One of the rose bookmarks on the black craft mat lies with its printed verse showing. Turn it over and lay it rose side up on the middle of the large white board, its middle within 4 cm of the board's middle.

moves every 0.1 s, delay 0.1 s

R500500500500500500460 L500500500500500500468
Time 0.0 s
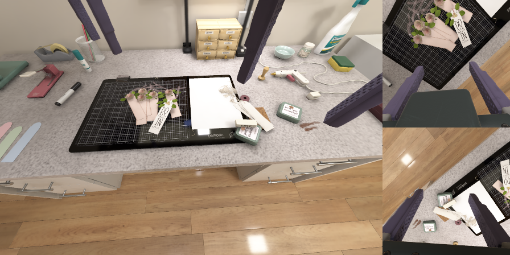C557 R527523276500600500425500566080e562456234 L457532325500600500575500434080e411470294

R500500500500501501460 L500501500
R500501500499503503460 L501503500500499500500
R501503499497507506500 L503506499500498500500
R501505499496511510460 L505508499500497500500
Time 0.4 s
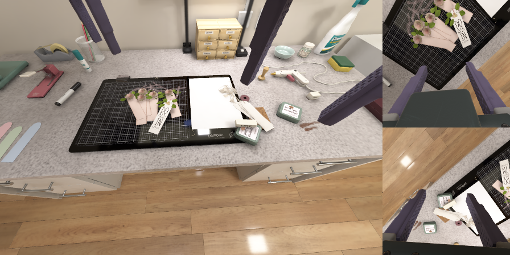C557 R527523276498600499426499568067e562456234 L457532325500600500576500435063e411470294

R501506499495513512460 L506512499500496500500
R501505499494515513500 L508515499500496500500
R500505499494515514500 L510520498500495500500
R500505499494515514500 L511522498500494500500
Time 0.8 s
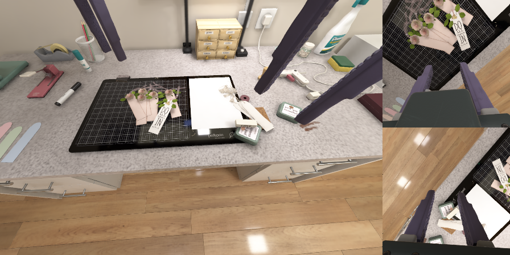C557 R527525276481598494440494580038e565460232 L460537324500600500579500438048e412473295

R501506499494515514500 L511525497500493500500
R501505499494516514500 L511526497500493500500
R501505499494516514500 L511526498500494500500
R501505500494515514500 L511526498501494500500
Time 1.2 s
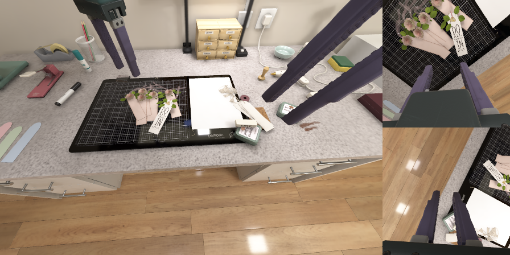C557 R527527275461592492460491591022e569466229 L464547323500600499584500446048e416483294

R501505501494515514500 L510527498501494500500
R501505500494515513500 L510527498500494500500
R501504500494515513500 L510526498500494500500
R501504501494515514500 L510526498500494500500
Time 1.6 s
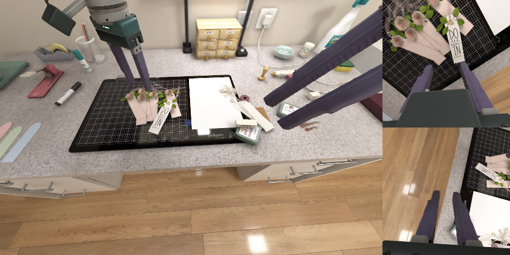C557 R528529276444583494481494598022e571472225 L468557323500600500588500453048e421491293

R502504501494516514500 L509527498501495500500
R502504501494516514500 L509527499501495499500
R502504501494515514500 L509525498500495499500
R502504502494515514500 L508523498500495500500
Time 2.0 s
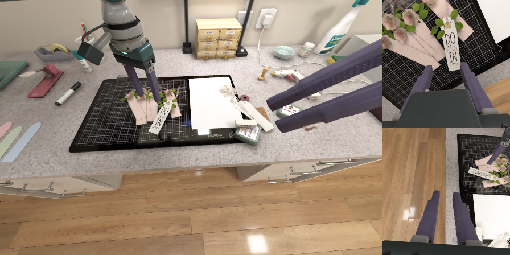C557 R528534277429570502502500600022e573481221 L472572323500600500591500459048e426501293

R502504502494515514500 L507520499500496500500
R503504502494515513500 L506517499501497500500
R503503502494514513500 L504514500500497500500
R502503502495513511500 L504512499
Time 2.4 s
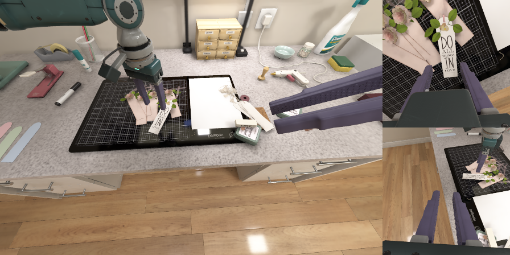C557 R529532277419557512521510597022e574483217 L474575321500600500593500464048e430502290

R502502502496511509500 L503509500500498500500
R501502501497507506500 L502506499
R501501501499504504500 L501503500
hold
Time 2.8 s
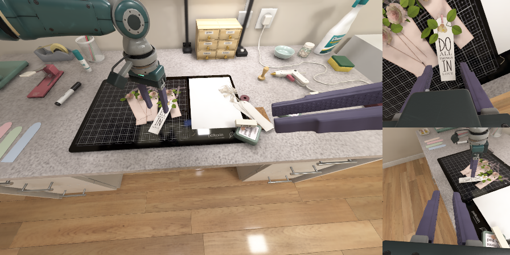C557 R530533277415548519532518593022e574487213 L475579321500600500594500466048e432504289

hold
R500500500500500500500 L500501501
L501504504
L503508507
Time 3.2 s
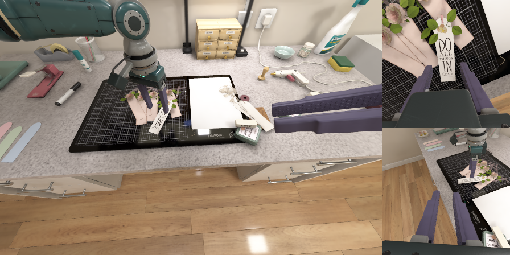C557 R530533277414547520532519593022e574488213 L475579321500600500594500466048e432504289

L504515509
L504520510
L503522508
L502520505
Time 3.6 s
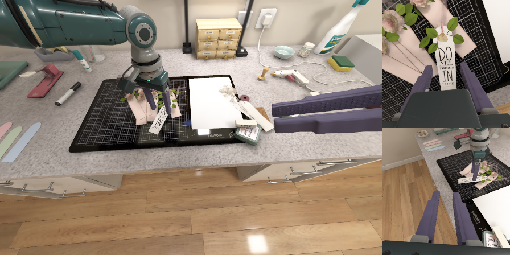C557 R530533277414547520532519593022e574488212 L477585325500600500594500466048e437505290

L501515502
L500510501
hold
hold
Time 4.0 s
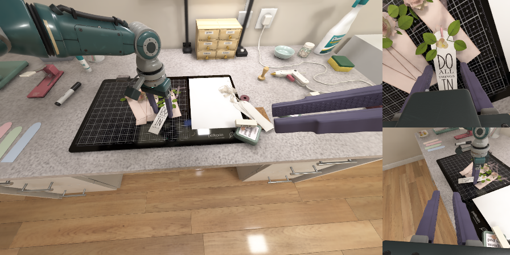C557 R530533277414548520532519593022e574488213 L477591326500600500594500466048e442507289

hold
L500500500500500500497
L500500500500500500496
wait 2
L500500500500500500497
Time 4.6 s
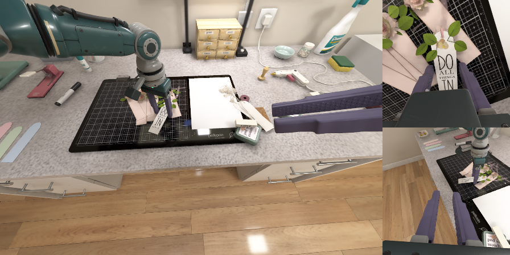C557 R530533277414547520532519593022e574488213 L477591326500600500594500466044e442507289

hold
L500500500500500500497
hold
L500500500500500500497
